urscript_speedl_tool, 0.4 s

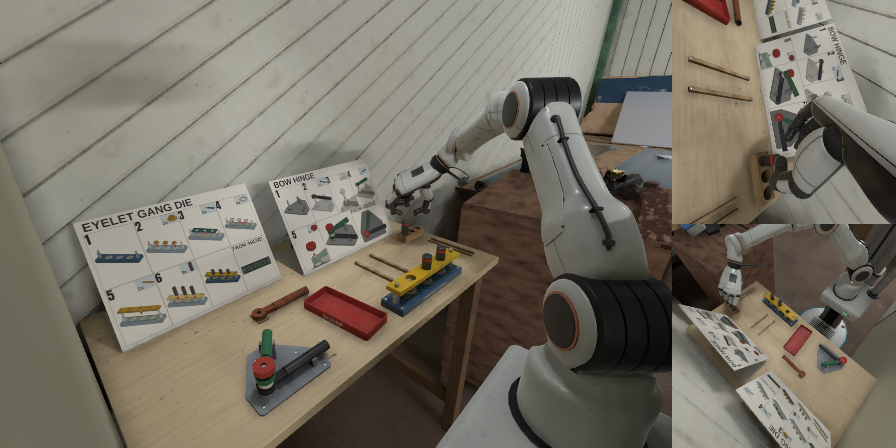R 233 435 1080, 0 94 34, -100 0 2, 18, tips 24 39 154, 24 95 156, 9 62 105, -14 57 94, -31 55 85. Base. Camera 546, -1 39 92, 100 2 0

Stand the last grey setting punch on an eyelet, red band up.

speedl(in_tool([-0.048, 0.002, 0.074, -0.01, 0.01, -0.04]), a=5)
rq_move(221)
set_thumb([0.000, 0.000, 0.000])
set_index([0.000, 0.000, 0.000])
set_middle([0.000, 0.000, 0.000])
set_ring([0.000, 0.000, 0.000])
set_little([0.000, 0.000, 0.000])
set_base([0.000, 0.000, 0.000])
